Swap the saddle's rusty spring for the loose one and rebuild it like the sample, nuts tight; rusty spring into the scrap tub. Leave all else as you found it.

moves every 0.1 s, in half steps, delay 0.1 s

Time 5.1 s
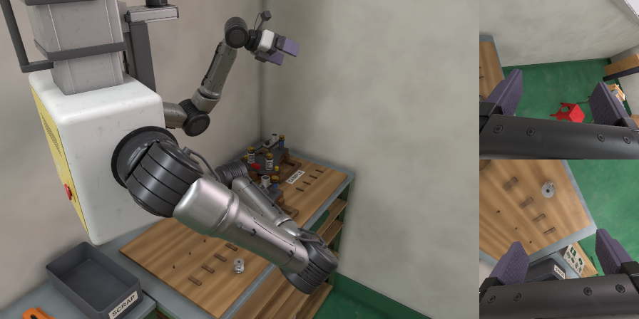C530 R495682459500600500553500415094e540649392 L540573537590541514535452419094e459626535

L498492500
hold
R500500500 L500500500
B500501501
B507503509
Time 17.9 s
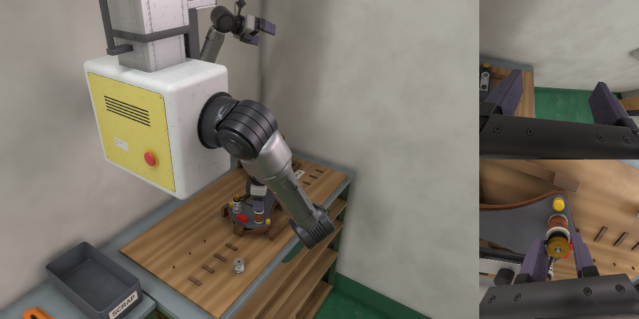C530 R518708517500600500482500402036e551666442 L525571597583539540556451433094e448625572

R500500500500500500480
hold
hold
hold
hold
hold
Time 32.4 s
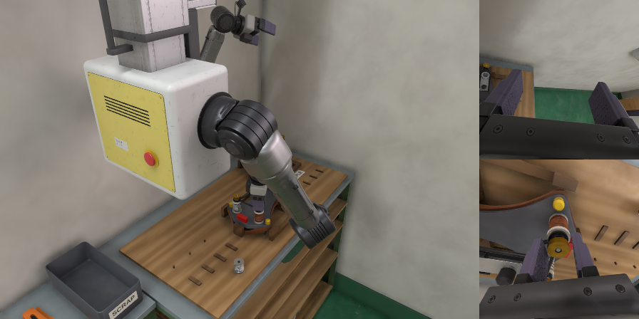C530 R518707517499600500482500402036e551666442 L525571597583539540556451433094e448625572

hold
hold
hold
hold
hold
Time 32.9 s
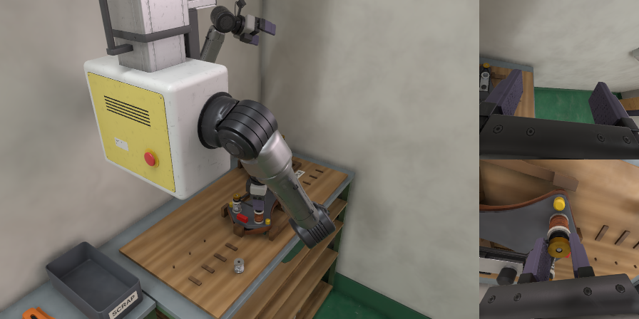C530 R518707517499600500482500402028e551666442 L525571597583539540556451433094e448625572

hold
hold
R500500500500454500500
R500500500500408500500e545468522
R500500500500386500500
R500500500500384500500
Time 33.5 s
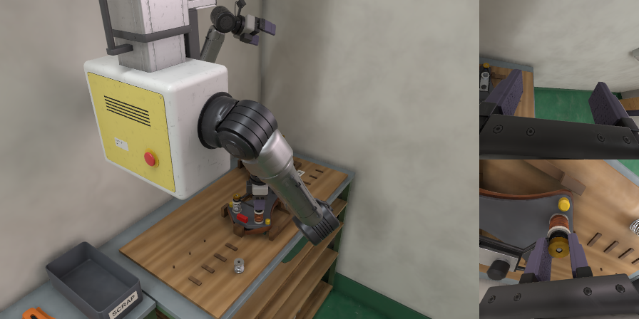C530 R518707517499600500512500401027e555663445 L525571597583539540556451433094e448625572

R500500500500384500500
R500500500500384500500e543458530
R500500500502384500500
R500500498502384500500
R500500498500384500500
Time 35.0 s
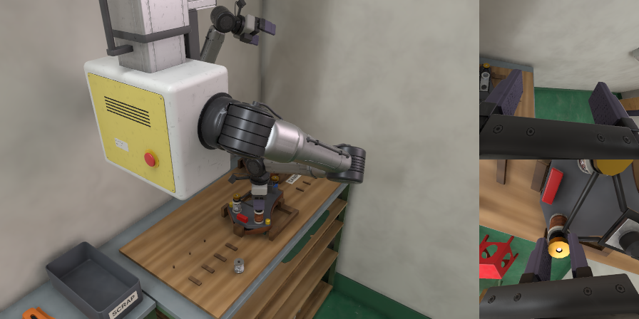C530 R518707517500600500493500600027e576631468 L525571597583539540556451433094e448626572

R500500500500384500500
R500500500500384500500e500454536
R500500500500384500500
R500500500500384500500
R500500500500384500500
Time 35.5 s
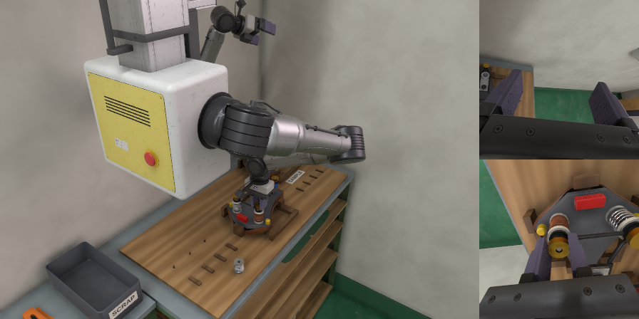C530 R518707517500600500411500546027e576621477 L525571597583539540556451433094e448625572

R500500500500384500500
R500500500500384500500
R500500500500384500500
R500498500500392502500
R500494500500430502500
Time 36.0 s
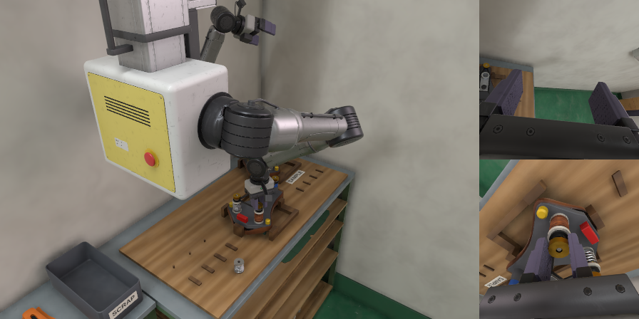C530 R518707517500600500415500448027e574610486 L525571597583539540556451433094e448625572

R500490500500472500500
R500490500
R500496500500500500500
R500498500
hold
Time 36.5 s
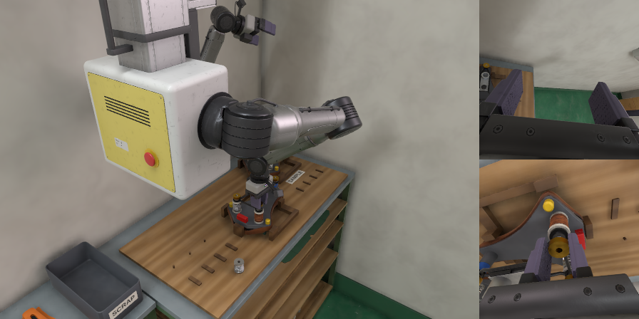C530 R518706517500600500435500424027e573606488 L525571597583539540556451433094e448625572

R500498500500502500500
R500494500500512500500
R500488500500524500500
R500480500500532500500
R500474500500536500500
R496472497500538500500
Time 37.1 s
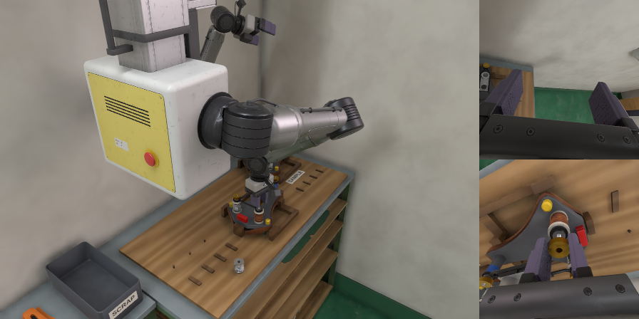C530 R518703517500600500425500434027e574606487 L525571597583539540556451433094e448625572

R491472494500540500500
R484480487500540500500e505500495
R476488477500540500500
R467500470500540500500
R462510465500540500500
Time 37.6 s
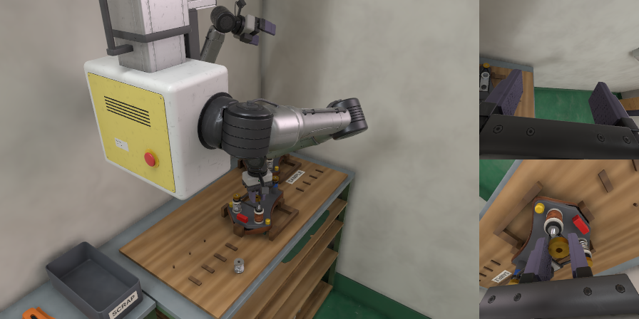C530 R515698514500600500407500464027e576606485 L525571597583539540556451433094e448626572

R460518462500540500500
R458520462500538500500
R460524464500538500500
R462526465500540500500
R462528465500540500500
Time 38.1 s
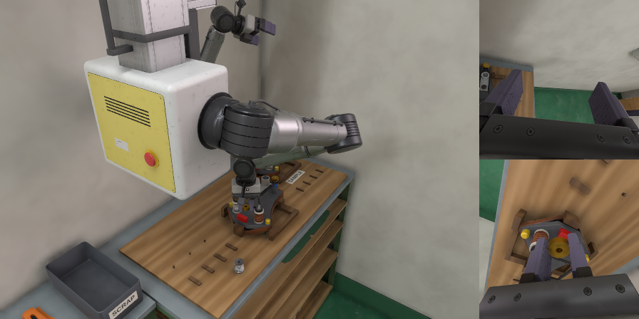C530 R505702505500600500400500498027e573617482 L525571597583539540556451433094e448625572

R462530465500540500500
R463534469500540500500
R467536470500540500500
R468540472500538500500
R470542472500538500500
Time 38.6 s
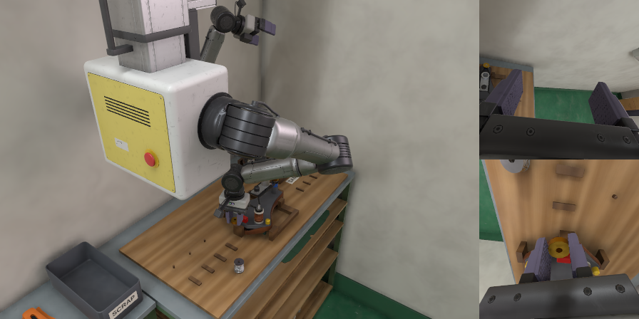C530 R495710496500600500406500534027e568632478 L525571597583539540556451433094e448625572

R474546477500540500500
R477548480500540500500
R483552483500540500500
R486552485500538500500
R492548490500540500500
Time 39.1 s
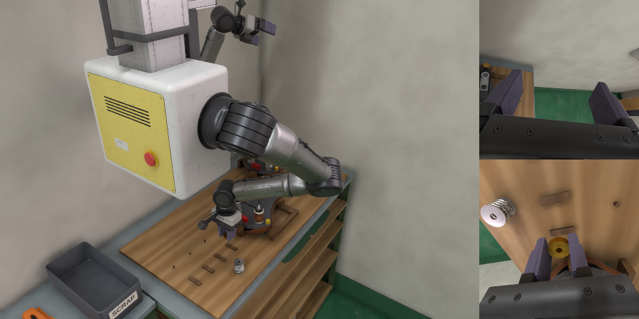C530 R489722491500600500423500564027e562646470 L525571597583539540556451433094e448625572

R495544495500540500500
R496538497500540500500
R498532500502538500500
R500528500502534500500
R500524500500528500500
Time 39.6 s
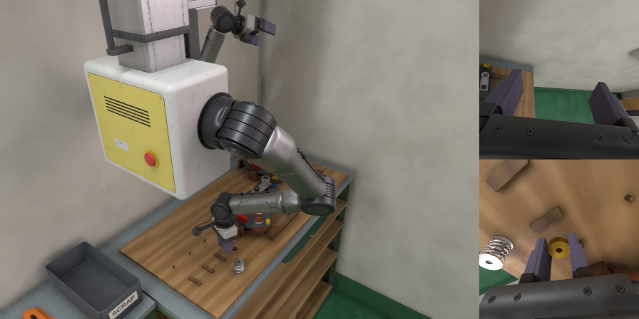C530 R487733489500600500450500587027e557655461 L525571597583539540556451433094e448625572

R500518498500518500500
R500510500500508500510
R500506500
hold
hold
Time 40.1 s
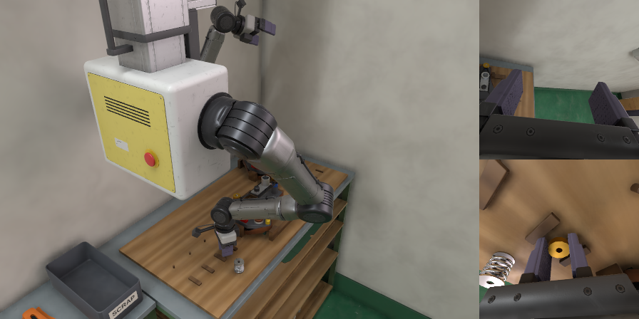C530 R487737489500600500463500593027e555658458 L525571597583539540556451433094e448625572

R500500500
hold
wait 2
R500488500
R500476500500500500493
R502466500500508500500
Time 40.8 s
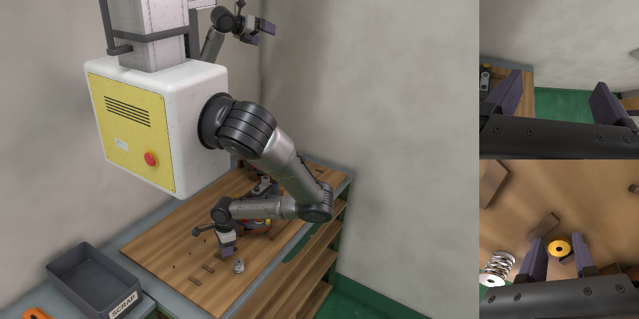C530 R487736489500600500463500593037e556658458 L525571597583539540556451433094e448626572

R502462502500520500500
R505454505500530500500
R509446508500536500500
R516440511500540500500
R520440516500540500500
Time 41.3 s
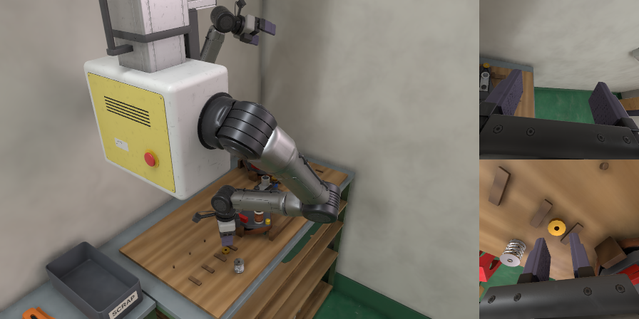C530 R489724490500600500485500599030e559656456 L525571597583539540556451433094e448625572

R527444521500540500500
R530448526500540500500
R535452529498540500500
R539456531500538500500
R543462534500538500500
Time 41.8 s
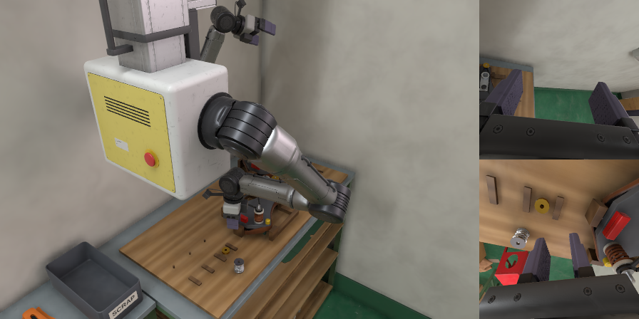C530 R496710496500600500520500598030e564654453 L525571597583539540556451433094e448625572

R544466536500540500500e520482500
R546468539500540498500
R548470539500540498500
R548474537500540500500
R546478537500538500500
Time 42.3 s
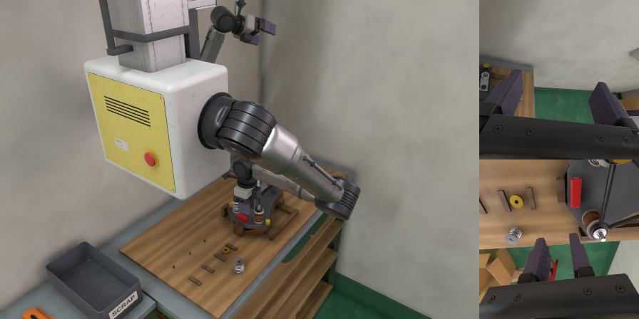C530 R508701506500600500553500585030e569650452 L525571597583539540556451433094e448625572

R543484534500538500500
R539490531500540500500
R530500524500540500500
R523508518500538500500
R512512510500532500500
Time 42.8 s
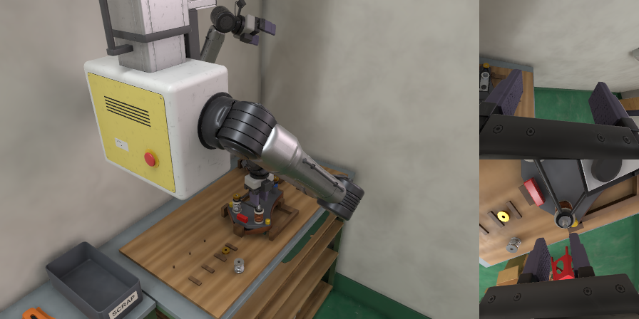C530 R518699514500600500579500561030e571649451 L525571597583539540556451433094e448625572

R505512505500526500500
R502506502500516500500
hold
R500500500
hold
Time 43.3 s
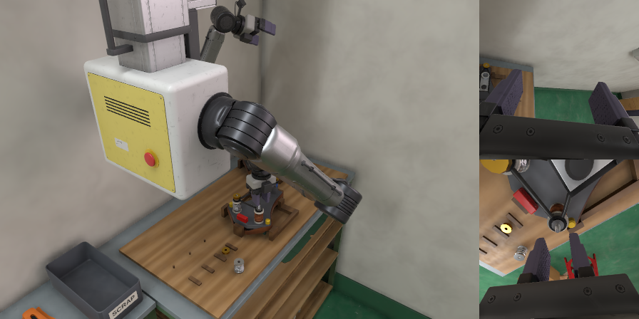C530 R519701515500600500588500547030e569651450 L525571597583539540556451433094e448625572

hold
hold
R500520500
R500540500
R500548500
R500538500
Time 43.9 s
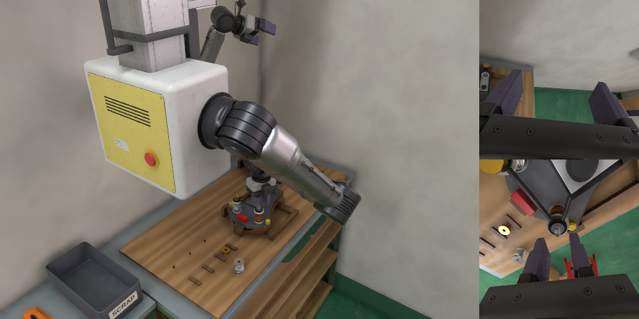C530 R519705515500600500588500548030e568652450 L525571597583539540556451433094e448625572

R500526502
R500516500
hold
R500502500
R500500500500500500482
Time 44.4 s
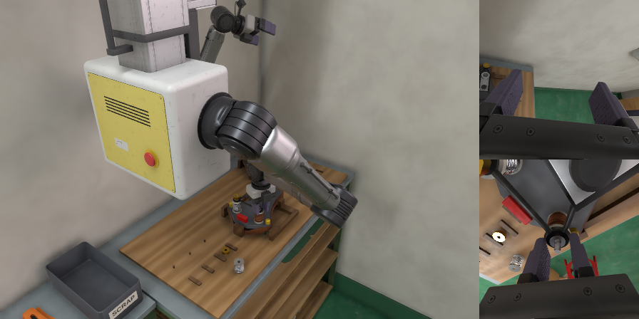C530 R519711515500600500588500548030e566654449 L525571597583539540556451433094e448625572

hold
hold
hold
hold
hold
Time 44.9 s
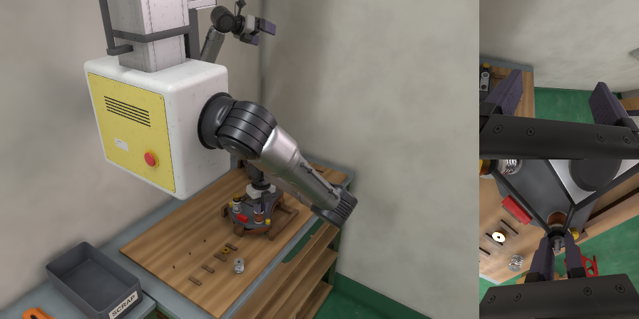C530 R519711515500600500588500548017e566654449 L525571597583539540556451433094e448625572

hold
R500500500500500500492
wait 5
R500490500
R500478500
R500462500
R498454498500502500500
R496458491500512500500
R492470478500522500500
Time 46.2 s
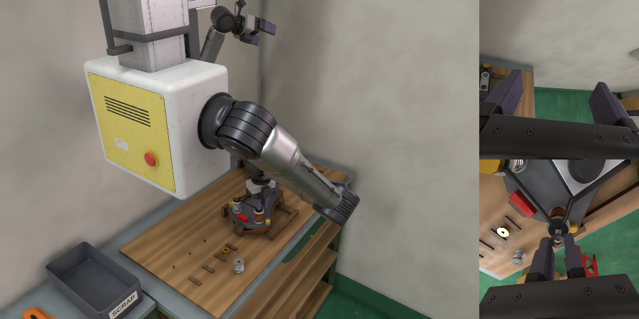C530 R519704514500600500588500547017e568652449 L525571597583539540556451433094e448625572

R483488456500532500500
R476502441500538500500
R472516432500540500500e489522449
R470524432500540500500
R473534434500538500500
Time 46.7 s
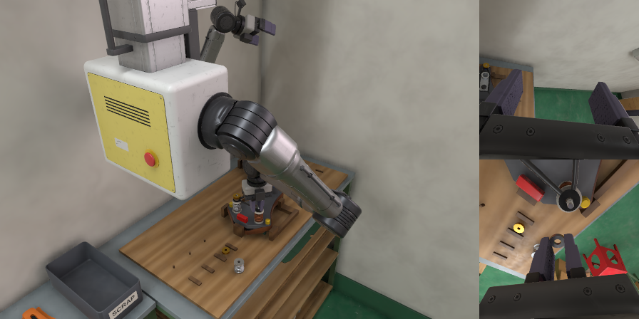C530 R514702503500600500598500521017e567656440 L525571597583539540556451433094e448625572

R474546440498538500500
R481558450498540500500
R483564460500540500500
R487572469500540500500
R490574478500540500500
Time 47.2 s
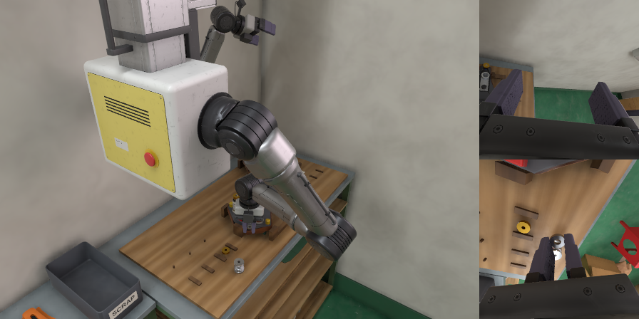C530 R508714489500600500599500486017e560662426 L525571597583539540556451433094e448625572

R494574487500540500500
R497568491502538500500
R499560496502538500500
R500548498500538500500
R498536500500536500500e477510494
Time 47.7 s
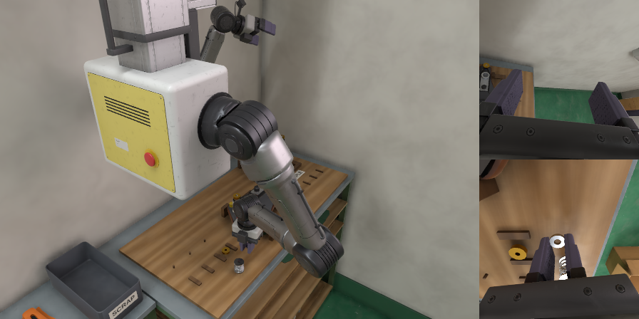C530 R507732485500600500588500453017e551668419 L525571597583539540556451433094e448625572

R500526500500530500500
R500518500500518500500
R500512500500506500510
R500504502500500498509
hold
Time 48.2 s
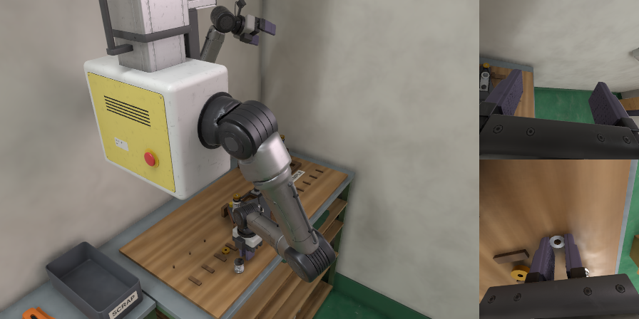C530 R507739485500600500576500435017e546670417 L525571597583539540556451433094e448625572

R500500500500500500500
hold
hold
hold
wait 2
R500488500
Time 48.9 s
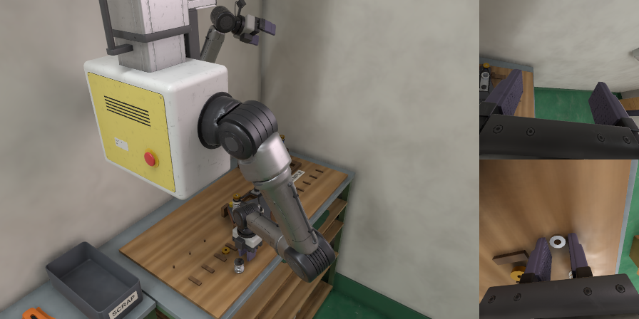C530 R507739485500600500576500435026e546670418 L525571597583539540556451433094e448625572

R500476500500502500515
R502460502500512500500
R499448506500522500500
R495434515500532500500
R493424527500538500500
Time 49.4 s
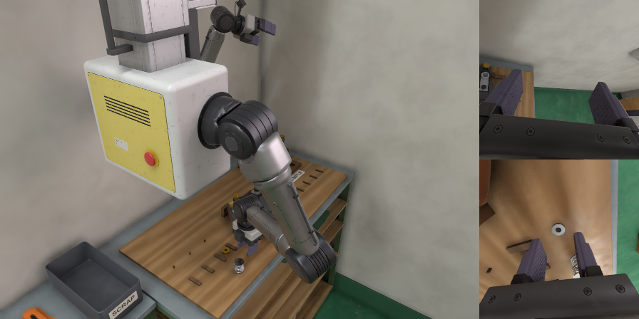C530 R507730486500600500569500427041e547669416 L525571597583539540556451433094e448625572

R491424541500540500500
R489430551500540500500e476514542
R487438561500540500500
R488444569500538500500
R485450574500538500500
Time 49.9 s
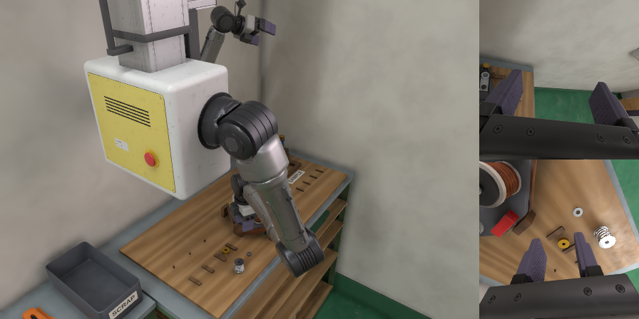C530 R504712498500600500539500408041e541672423 L525571597583539540556451433094e448626572

R484456578500540500500
R482462580500540500500
R482466580500540500500
R484470578500540500500
R484476576500538498500
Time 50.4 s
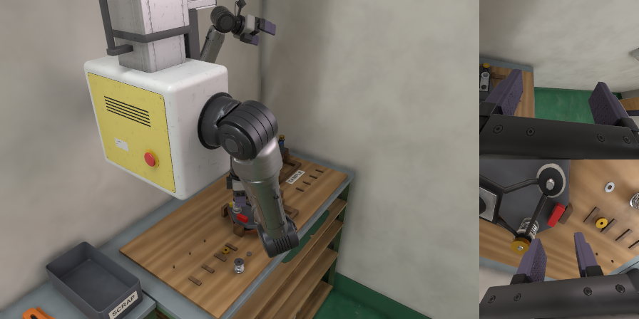C530 R500701518499600500505500400041e528675442 L525571597583539540556451433094e448625572

R486486567500538498500
R488498553500538500500e466490545
R494508533500536500500
R497512518502530500500
R497510506502518500500
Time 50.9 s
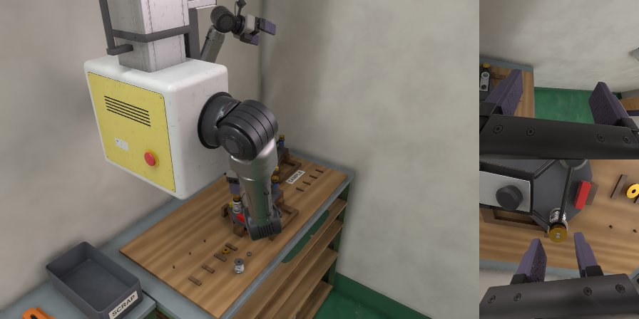C530 R497700532500600500472500404041e518673455 L525571597583539540556451433094e448625572

hold
hold
hold
R500512500
R500524498
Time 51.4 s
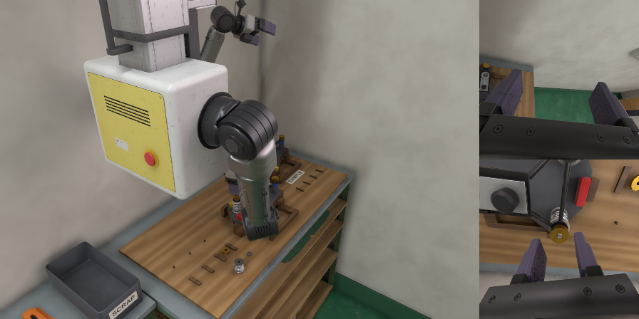C530 R497701533500600500467500406041e516673455 L525571597583539540556451433094e448625572

R500532498
R500530498
R500524500
R500516500
hold
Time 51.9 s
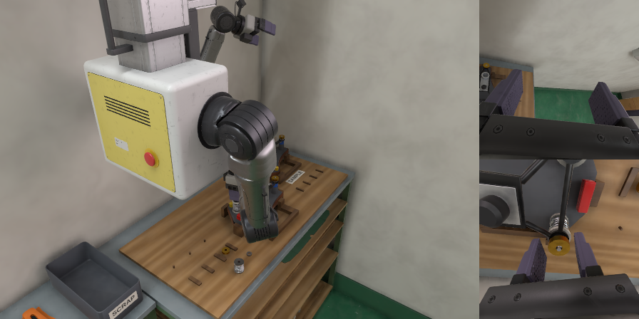C530 R497708532500600500467500406041e515674454 L525571597583539540556451433094e448625572

hold
R500500500500500500474
hold
hold
hold
